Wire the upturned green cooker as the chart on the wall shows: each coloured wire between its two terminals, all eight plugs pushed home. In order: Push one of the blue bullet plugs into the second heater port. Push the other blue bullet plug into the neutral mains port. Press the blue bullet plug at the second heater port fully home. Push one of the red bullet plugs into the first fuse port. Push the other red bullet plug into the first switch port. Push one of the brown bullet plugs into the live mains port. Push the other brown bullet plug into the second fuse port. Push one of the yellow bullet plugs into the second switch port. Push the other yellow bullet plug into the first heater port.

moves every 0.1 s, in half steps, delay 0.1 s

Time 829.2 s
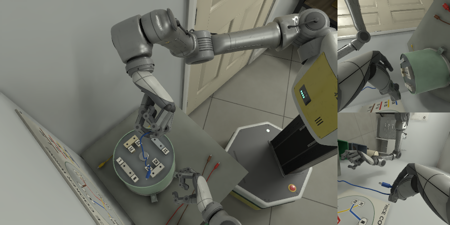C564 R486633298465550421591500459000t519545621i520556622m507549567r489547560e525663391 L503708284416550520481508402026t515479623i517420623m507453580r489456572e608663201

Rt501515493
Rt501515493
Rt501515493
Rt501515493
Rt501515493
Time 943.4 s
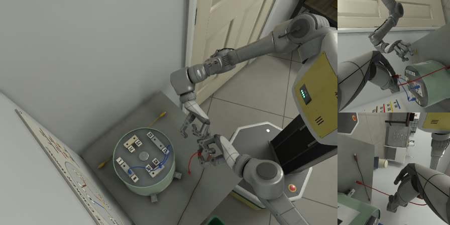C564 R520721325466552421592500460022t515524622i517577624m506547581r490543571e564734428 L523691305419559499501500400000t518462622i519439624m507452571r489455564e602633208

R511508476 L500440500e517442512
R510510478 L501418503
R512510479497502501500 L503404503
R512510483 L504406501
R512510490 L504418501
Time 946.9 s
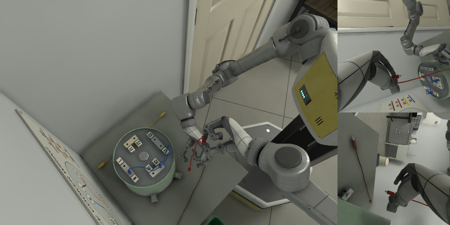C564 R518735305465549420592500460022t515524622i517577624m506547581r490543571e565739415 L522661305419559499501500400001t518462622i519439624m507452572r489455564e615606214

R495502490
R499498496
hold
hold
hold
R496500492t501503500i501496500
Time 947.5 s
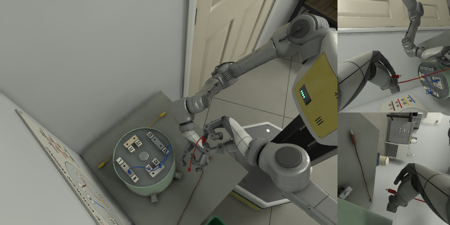C564 R518735304465549421591500459022t515524622i517577624m506547581r490543571e565738413 L523661305419559499501500400001t518462622i519439624m507452572r489455564e615606214

R493500485t501505500i501495500
Rt501505500i501495500
R501498498t501505500i500495500
Rt501505500i500495500
Rt501505500i500494500
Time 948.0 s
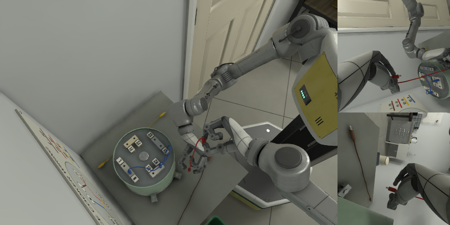C564 R517735301465549421591500459011t516531622i518570624m506547580r490543571e564738411 L523661305419559499501500400001t518462622i519439624m507452572r489455564e615606214

Rt501505500i501494500
Rt501505500i501494500
Rt501505500i501494499
Rt501505500i501494499
Rt501505500i500494500
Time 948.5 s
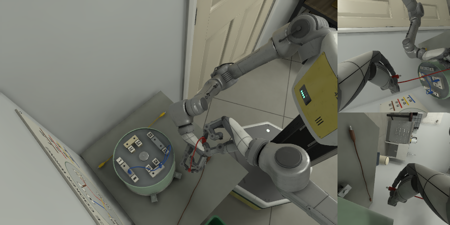C564 R517735301465549421591500459001t518538622i519563624m506547580r490543571e564738411 L523661305419559499501500400001t518462622i519439624m507452572r489455564e615606214

Rt500503499i500497499
Rt501507497i501492496m500500497r500500497
Rt501512495i502487492
Rt501513495m500500496r500500497
Rt501514495i503487493m500500497r500500497
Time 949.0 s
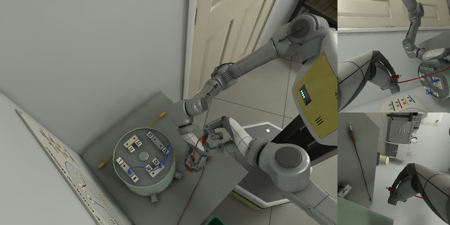C564 R517735301465549421591500459000t518539622i519561624m506547577r490543568e564738411 L523661305419559499501500400001t518462622i519439624m507452572r489455564e615606214

Rt501514495m500500497r500500497
Rt501513495m500500497r500500497
Rt501513495m500500497r500500497
Rt501513495m500500497r500501497
R501494503t501513495m500500497r500501497 L499498504
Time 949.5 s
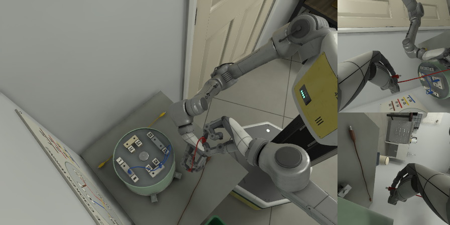C564 R517735301465549421591500459000t518540622i521561624m507547572r490544563e564738411 L523661305419559499501500400001t518462622i519439624m507452572r489455564e615606214

R501476503t501513495m500500497 L487502508
R500456506498500499500t501513495m500501497r500501498 L469508514500498500500
R495432515e479482499 L448514521500496500500
R489414524498502499500 L432518529500496500500
R484408532496502499500t501513495m500501499r499502499 L425520530500496500500t500496499
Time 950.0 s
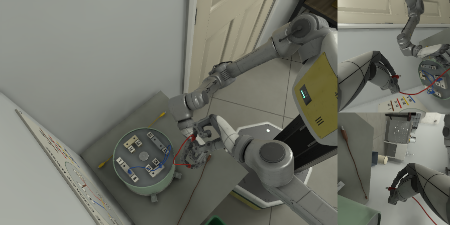C564 R515719305464549420591499458000t518540622i521561624m507548568r489545561e559734412 L509664309420559497504500400001t518462622i519439624m507452572r489455564e603608219

R480412537 L427520531499496502500t500495499m500500499
R472416541496500499500 L427518531499496502500i500505498m500500498r500500499
R463420544 L428518529499496502500t501494498i501506497m500500497r500499498
R451430546496502499500 L426518529501496503500t500494498i501507497m500499497r500499497
R443446547 L426520529501494503500t500493498
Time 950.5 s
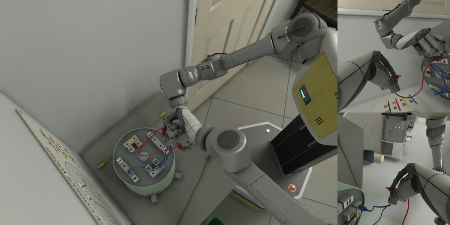C564 R506700316464547420591497458000t518540622i521561624m507549568r489547560e549722417 L490670316420559494508500400000t518462622i519439623m507452569r489454562e584613229

R436482543e479474505 L426520529t500493498
R432520535498502499500e492490499 L428518529499496502500t500492498i501507497
R448556520496502499500 L428520527500494500500t500493498
R469578510 L431518526
R485580505497502501500 L438514524499496502500
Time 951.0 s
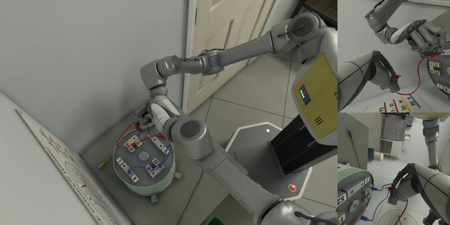C564 R490708323464546419590495457000t518540622i521561624m507549568r489547560e548721418 L469676323420560490512500401000t518461622i519439624m507451568r489454561e569619242

R497564503 L451512518
R502546501500502500500 L468508512501498503500
R503528499 L481504506501498503500t500493497m500500499
L490500503t500494498i501506497
R503502499 L499498502t500496499i501504498
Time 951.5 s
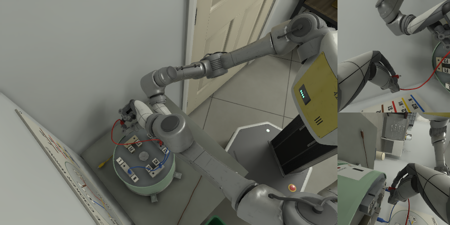C564 R490719324463545419590495456000t518540622i521561624m507549568r489547560e552726418 L460678327420559489514500401000t518461622i519439624m507451568r489454561e564623249

Lt500497499i501503499m500501502r500501501
Lt500497499m500501503r500501502
Lt500497499m500501503
Lt500497499i500504498m500500502r500500502
R503496499 L503498497
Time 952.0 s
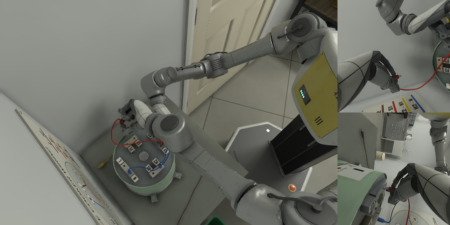C564 R489719324463545419590495456000t518540622i521561624m507549568r489547560e552726418 L460678327420559489514500401000t518462622i519439624m507452571r489455563e564623249

R501496496
Rt503513495
L503498499
hold
Rt504513495
Rt504513495
Rt504513495
R504500501t505521490i502480487m500500501r500499501
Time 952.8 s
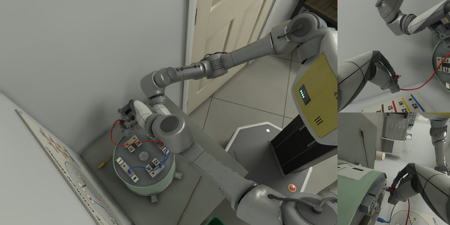C564 R489719323463545419590495456000t518540622i521561624m507549568r489547560e552726418 L460678326420559489514500401000t518462622i519439624m507452571r489454564e564623248

R503502503t506533481i505470477r500499502
R503504503t507536477i506467473r500500501
R502504501t507537477
R503506499t507536478i508467474m500500499r500500499
R503506499t507535478i508466473
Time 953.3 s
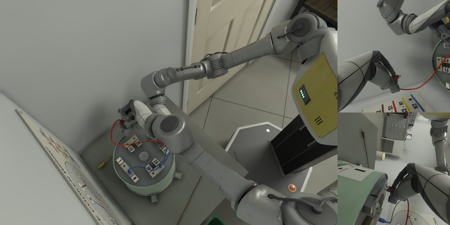C564 R490721324463545419590495456000t518543622i519562623m507549568r489547561e552726418 L460678326420559489514500401000t518462622i519439624m507452571r489454564e564623248

R503506499t507534479
R502506501
R504508501
R502510501
R502514501
